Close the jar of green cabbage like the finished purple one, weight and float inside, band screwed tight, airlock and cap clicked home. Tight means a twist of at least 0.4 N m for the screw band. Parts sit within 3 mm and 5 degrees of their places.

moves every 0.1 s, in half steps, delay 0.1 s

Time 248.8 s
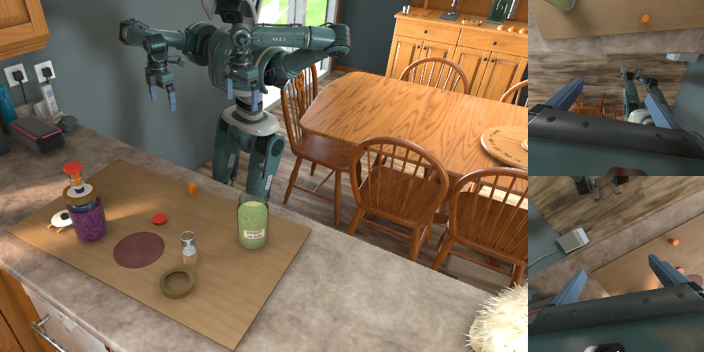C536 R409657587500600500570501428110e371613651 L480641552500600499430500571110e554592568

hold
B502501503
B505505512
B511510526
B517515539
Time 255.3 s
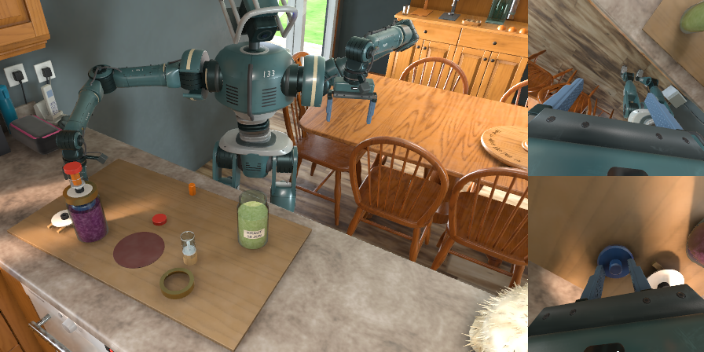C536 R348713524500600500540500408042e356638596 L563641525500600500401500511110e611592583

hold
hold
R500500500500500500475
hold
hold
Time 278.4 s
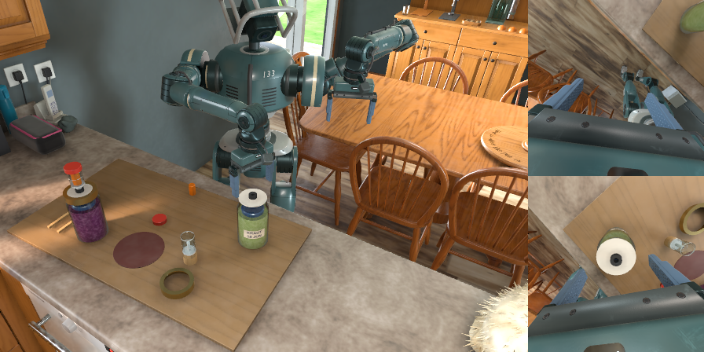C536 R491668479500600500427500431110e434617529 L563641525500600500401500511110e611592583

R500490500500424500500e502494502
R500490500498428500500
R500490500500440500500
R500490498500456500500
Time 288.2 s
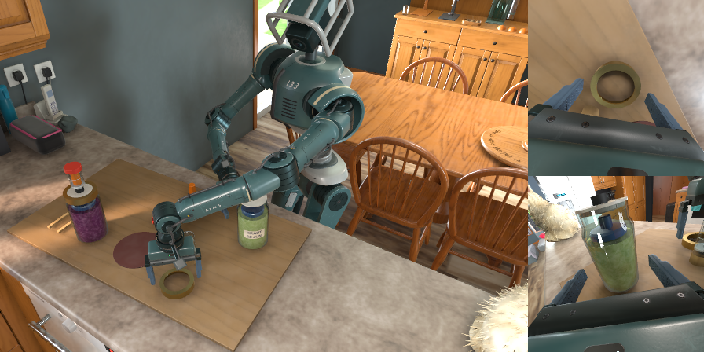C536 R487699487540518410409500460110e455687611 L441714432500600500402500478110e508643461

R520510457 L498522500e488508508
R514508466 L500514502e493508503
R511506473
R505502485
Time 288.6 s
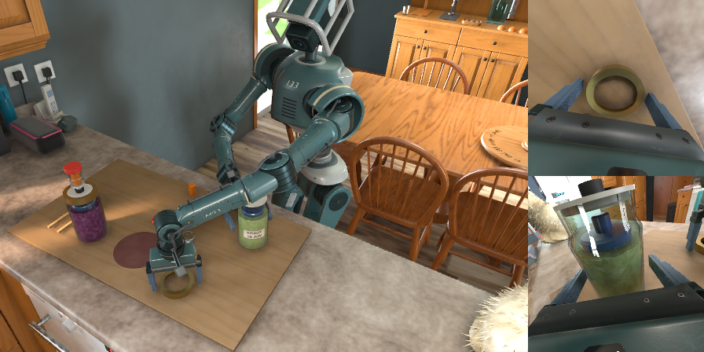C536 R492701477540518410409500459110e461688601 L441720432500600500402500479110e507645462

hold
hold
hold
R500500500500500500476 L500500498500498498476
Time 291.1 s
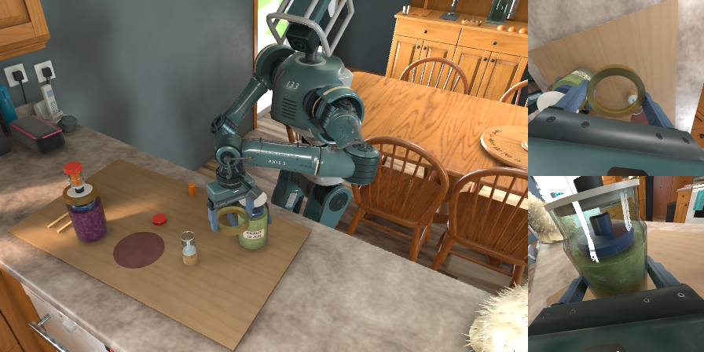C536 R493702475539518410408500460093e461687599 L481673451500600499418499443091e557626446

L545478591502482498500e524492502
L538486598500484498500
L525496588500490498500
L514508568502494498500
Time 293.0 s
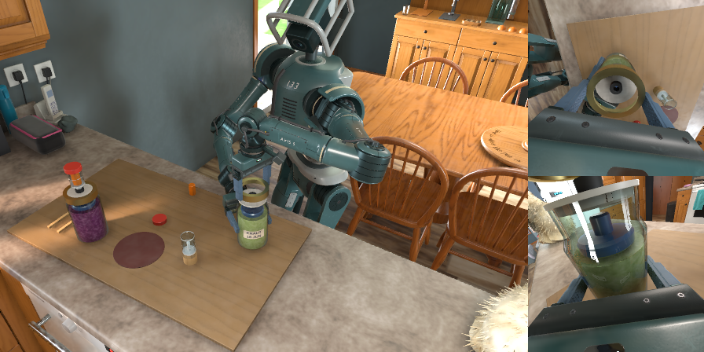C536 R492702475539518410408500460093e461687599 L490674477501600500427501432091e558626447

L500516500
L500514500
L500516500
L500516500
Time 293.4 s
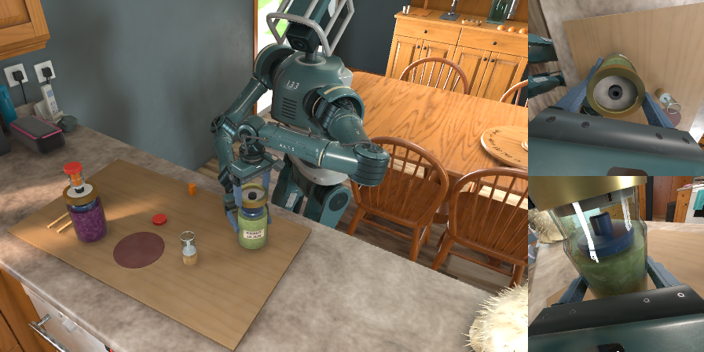C536 R492702475539518410408500460093e461687599 L490678477500600500427500432091e558627446

hold
hold
L498504500500524500500
L498504502500550500500
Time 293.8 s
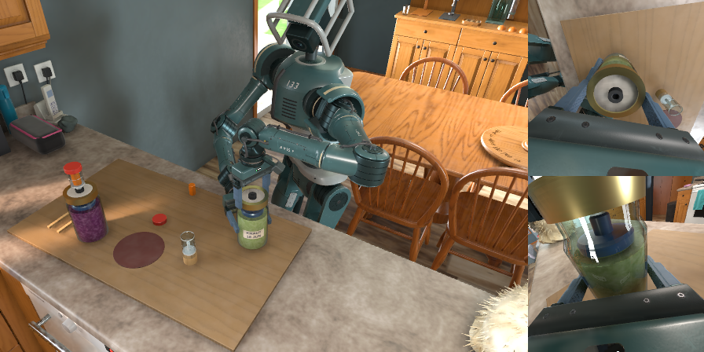C536 R492702475539518410408500460093e461687599 L490680477500600500427500432091e558627446

L498504502500580500500
L498504500500602500500e500498500
L500504500500612500500
L498504502500614500500
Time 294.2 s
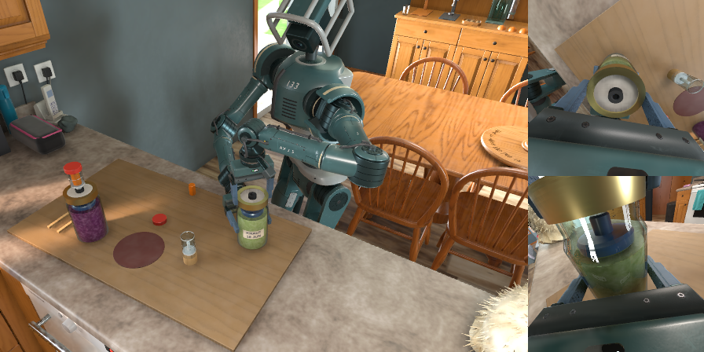C536 R492702475539518410408500460093e461687599 L490680477500600500403500477091e558628446

R500500502 L498504502500614500500
L498504502500616500500e500498500
L500504502500616500500
L500504502500616500500
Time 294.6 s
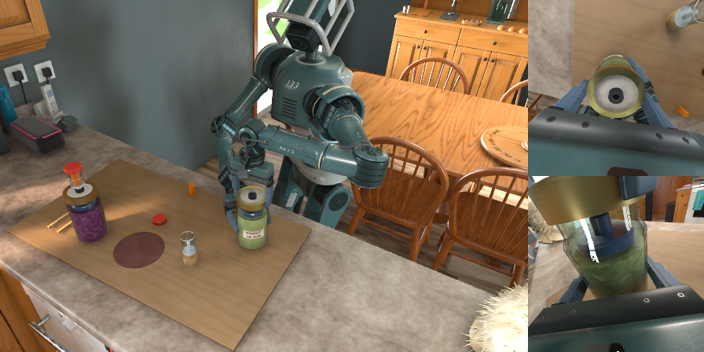C536 R492702475539518410408500460093e461687599 L490680477500600500416500554091e558628446

L500504500500614498500
L500504500500616498500
L500504502500616498500e498498500
L500504502500616500500
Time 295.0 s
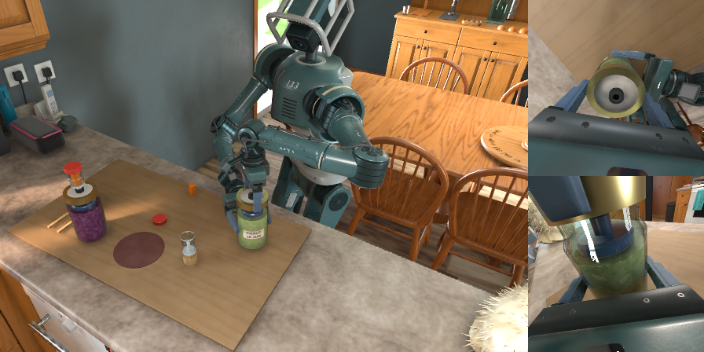C536 R492702475539518410408500460093e461687599 L490680477500600500492500600091e558628446

L500504500500614500500
L500504500500614498500
L498504500500616498500
L498504500500616498500e498496500
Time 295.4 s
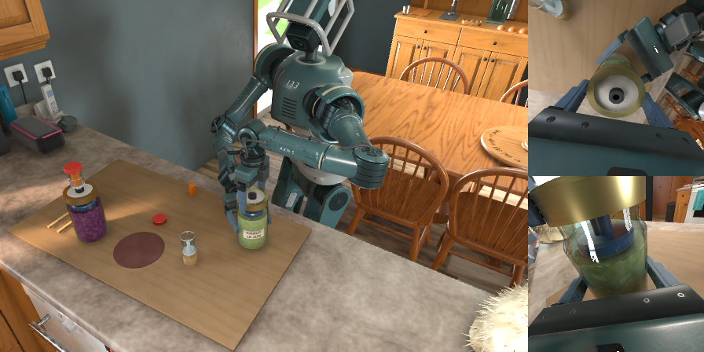C536 R492702475539518410408500460093e461687599 L490680477500600500559500581091e558629446

L498504500500614500500
L500504500500616498500
L500504500500616498500
L498504500500616498500
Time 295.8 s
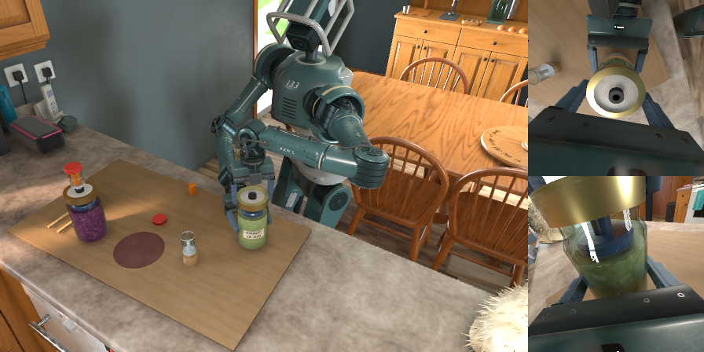C536 R492702475539518410408500460093e461687599 L490681477500600500599500513091e558629446

L498504500500614498500e498498500
L498504500500616498500
L498504500500616500500
L498504500500616500500
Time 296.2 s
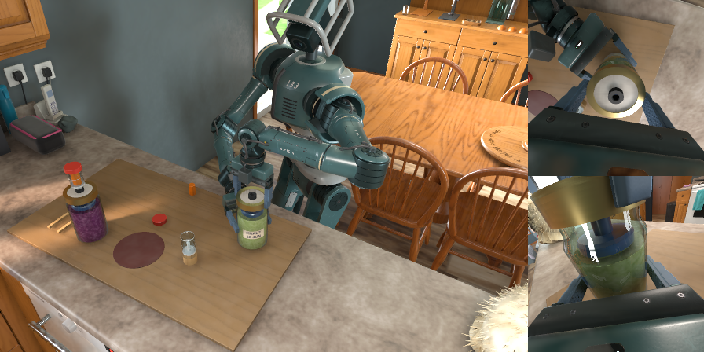C536 R492702475539518410408500460093e461687599 L490681477500600500578500437091e558629446

L498504500500614500500
L498504500500612500500e498494502
L498504500500594500500
L498504500500570500500
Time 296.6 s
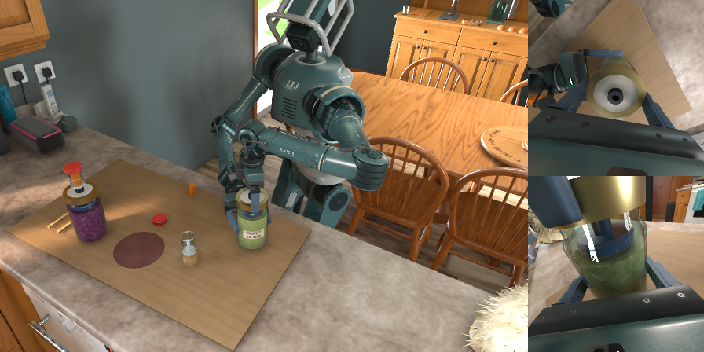C536 R492702475539518410408500460093e461687599 L490681477500600500508500400091e558629446

L498504500500538500500
hold
hold
hold
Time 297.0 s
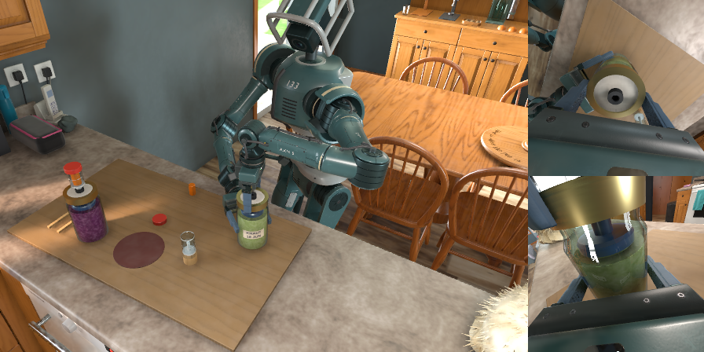C536 R492702475539518410408500460093e461687599 L490681477500600500476500403091e558629446

L498504500500500500512
hold
hold
L500498502
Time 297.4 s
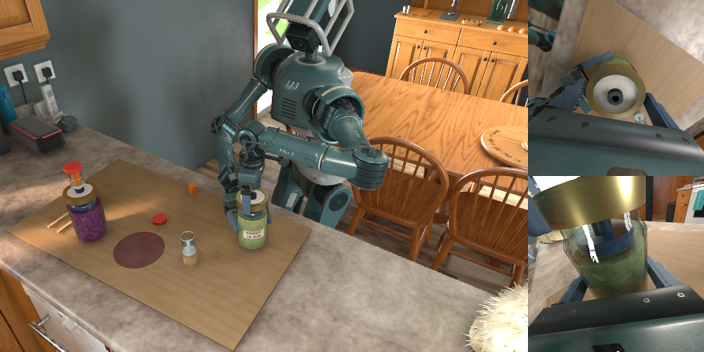C536 R492702475539518410408500460093e461687599 L490682477500600500476500403103e558629446

L500498502500488500500
L500498500500466500500
L500500500500436500500
L500500500498408500500
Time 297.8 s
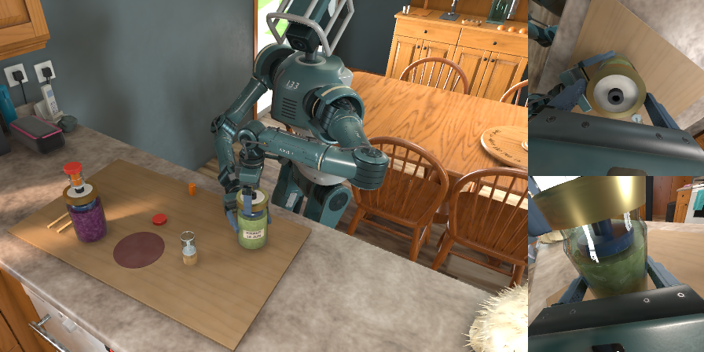C536 R492702475539518410408500460093e461687599 L490681477500600500486500401103e558629446

L500500500498392500500
L500500500500384500500
L500500500500382500500e498494502
L500500500500382500500
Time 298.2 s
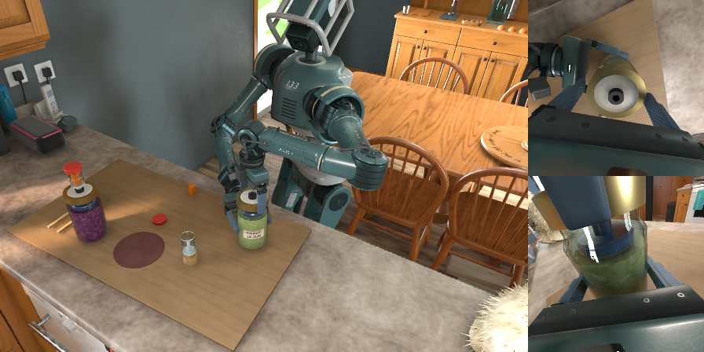C536 R492702475539518410408500460093e461687599 L490681477500600500555500417103e558630446

L498498500500384500500
L500500500500384500500
L500500500500384500500
L500500500500384500500e502496500
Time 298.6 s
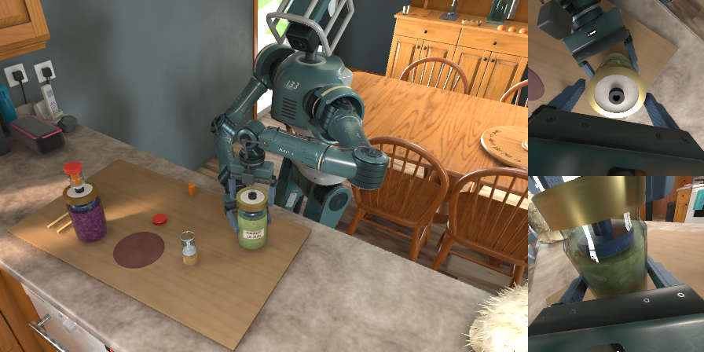C536 R492702475539518410408500460093e461687599 L490681477500600500599500485103e558629446

L500500500500384500500
L498498502500384500500
L500500502500382500500
L500500500500384500500e502496500
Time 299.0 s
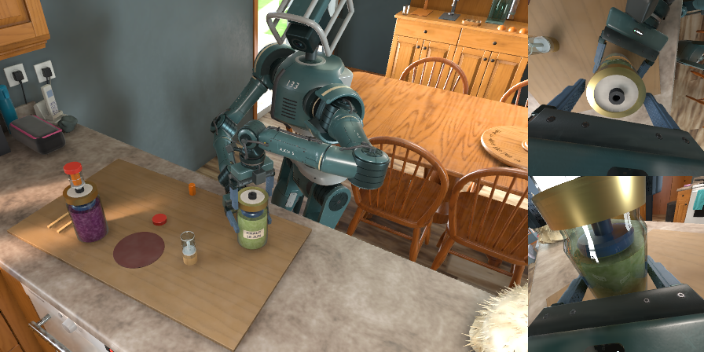C536 R492702475539518410408500460093e461687599 L490681477500600500578500563103e558629446

L500500500500396500500
L498498500500418500500
L500500500500446498500
hold
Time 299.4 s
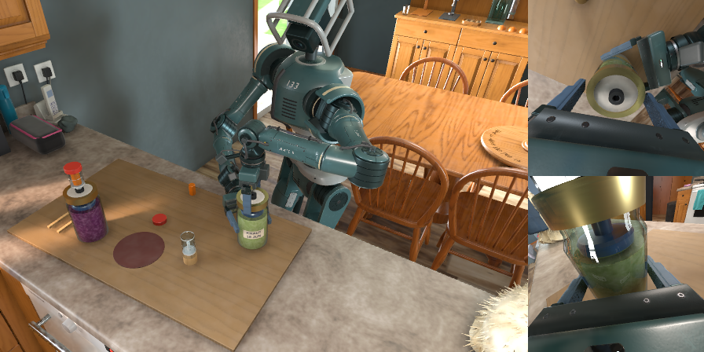C536 R492702475539518410408500460093e461687599 L490681477500600500516500599103e558629446

L500500500500494500500
hold
hold
L498500500500500500482
hold
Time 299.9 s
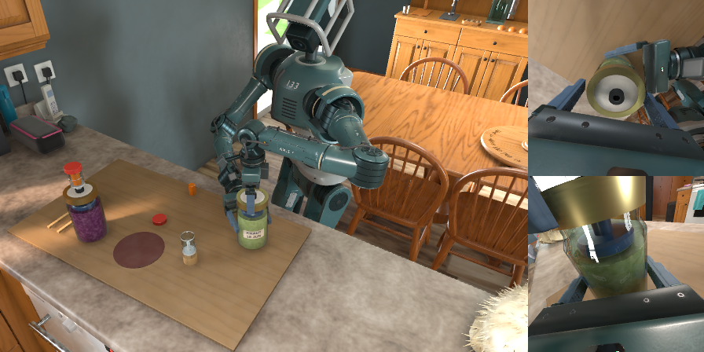C536 R492702475539518410408500460093e461687599 L490681477500600500505500600103e558629446

hold
hold
L500500500
hold
L500500500500514500493
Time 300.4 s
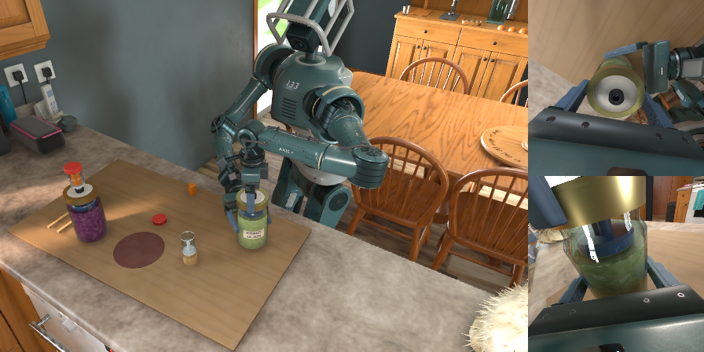C536 R492702475539518410408500460093e461687599 L490681477500600500505500600091e558629446

L500500500500536500500
L500502500500564500500
L500502500500590500500e502494500
L500502500500606500500
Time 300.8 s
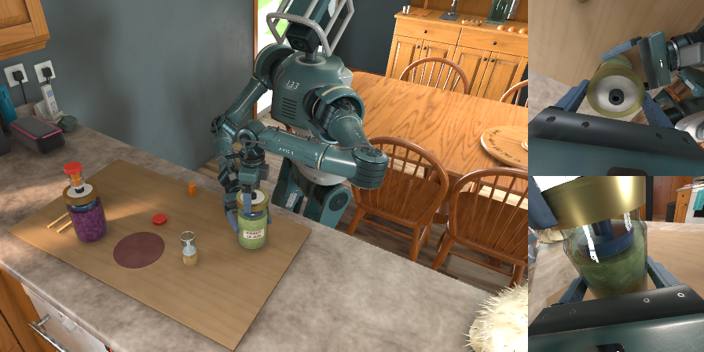C536 R492702475539518410408500460093e461687599 L490681477500600500529500596091e558629446

L500502500500612500500
L500502500500612500500
L500502500500612500500
L498502498500614500500
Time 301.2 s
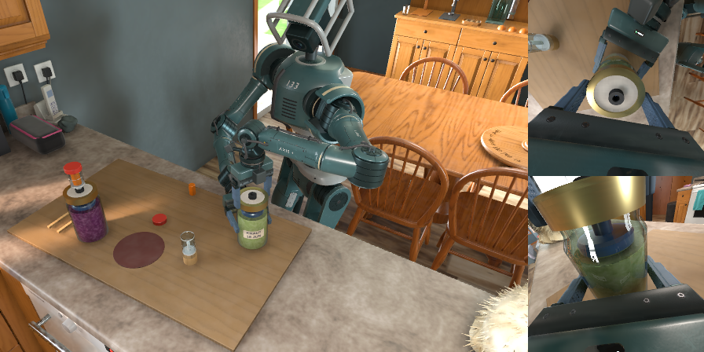C536 R492702475539518410408500460093e461687599 L490681478500600500587500549091e558629446

L498502498500614500500e502496500
L498502498500612500500
L498502498500612500500
L498502500500602500500
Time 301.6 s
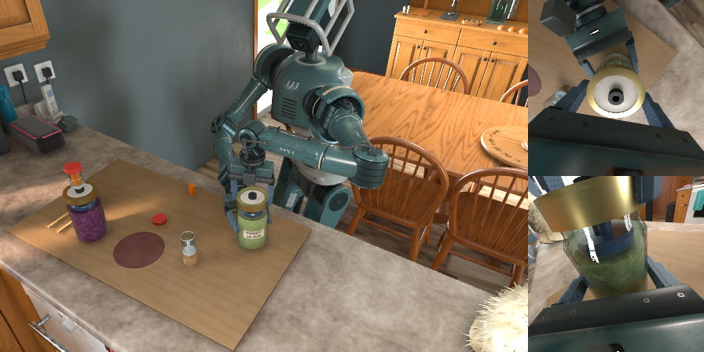C536 R492702475539518410408500460093e461687599 L490681478500600500592500461091e558629446

L498500500500582500500
L496500499500566500500
L498500500500564500500
L498502500500554500500
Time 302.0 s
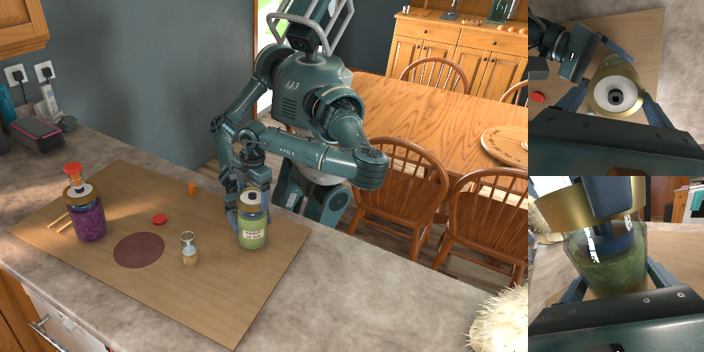C536 R492702475537518409407500462093e460686599 L490681477500600500563500423091e558630446

hold
hold
hold
R501500504500494500517 L500500502500504500519
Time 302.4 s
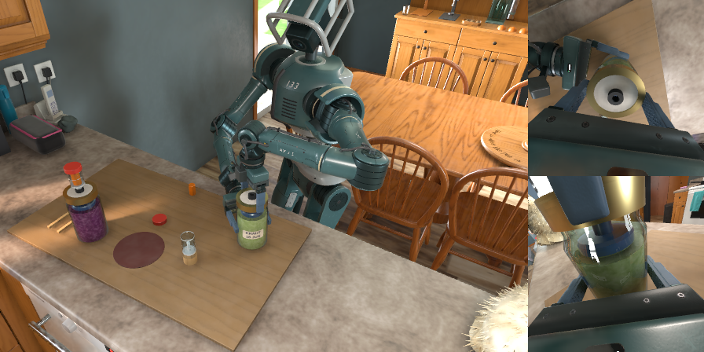C536 R492702475538517409408500462093e461687599 L490681477500600500545500411091e558630446

L500498502
R501498504500496500500
R499496504 L500494500
R490494525 L500474498
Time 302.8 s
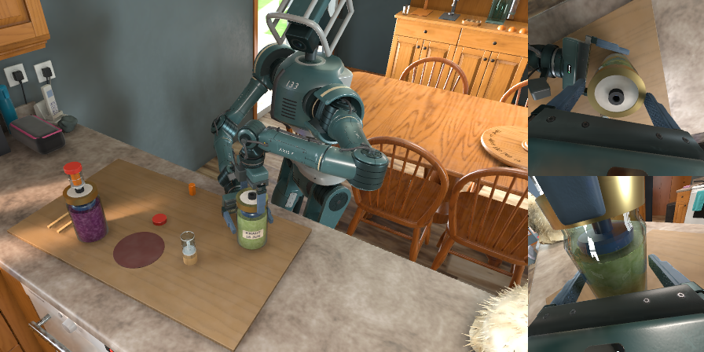C536 R492702475539518410408500460110e461688600 L490681478500600500544500410110e558630446

R479490547 L498452498e498482502
R472486568 L492444490500496500500e491478503
R470484576500498500500 L481450478500488498500
R469486584508494503500 L463472457500468498500
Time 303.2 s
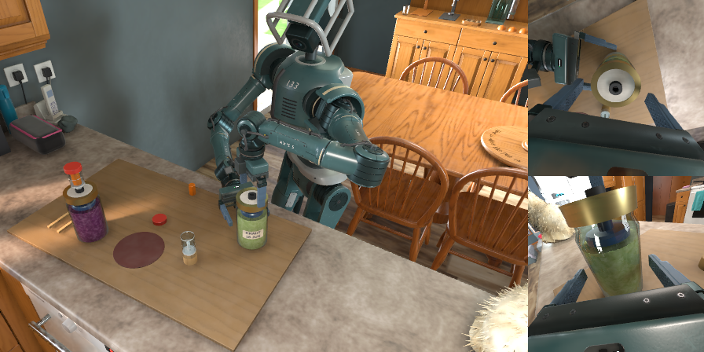C536 R488700484539518410408500460110e456687608 L489673477500600500544500410110e558627446

R472486589517486507500 L443492443500446500500
R481490586531472518500 L431508441500432500500
R490494581544460526500 L424518446500424500500
R494496578549454533500 L423526454498422502500e440490508
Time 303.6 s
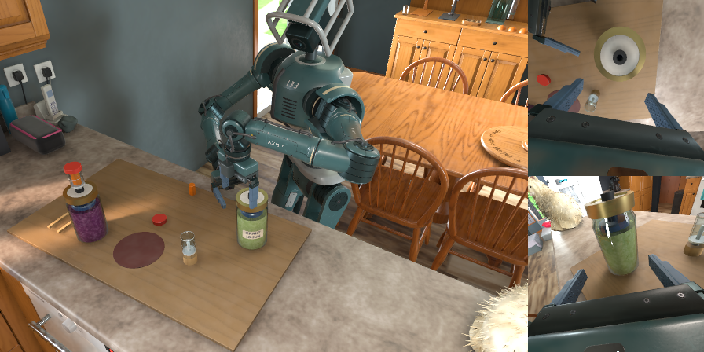C536 R483698502546530417413500451110e446678622 L479670466501600501571500430110e551625447

R494496578548454537500 L421530462498422502500
R496494579544454540500 L418532471498424502500
R494494578541454544500 L417536477500424500500
R493494576538454549500 L417544485500426500500
